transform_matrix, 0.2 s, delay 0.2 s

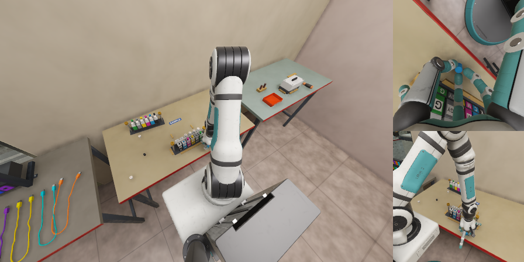R 349 -176 22, 0 0 -100, 19 98 0, 19, tips 0 -16 147, 112 -37 129, 11 14 147, -11 15 147, -113 -37 129. Base. Camera 3 147 861, 49 -31 -82, -53 -85 0
matrix: -0.982 0.189 -0.004 0.349 0.189 0.982 -0.001 -0.176 0.004 -0.002 -1.000 0.022; gripper: 0.019; thumb: 0.000 -0.016 0.147; index: 0.112 -0.037 0.129; middle: 0.011 0.014 0.147; ring: -0.011 0.015 0.147; little: -0.113 -0.037 0.129
base: 0.000 0.000 0.000

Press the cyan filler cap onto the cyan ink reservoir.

matrix: -0.982 0.189 -0.002 0.349 0.189 0.982 -0.002 -0.175 0.002 -0.003 -1.000 0.020; gripper: 0.000; thumb: 0.000 -0.008 0.145; index: 0.112 -0.036 0.129; middle: 0.006 0.009 0.145; ring: -0.006 0.010 0.144
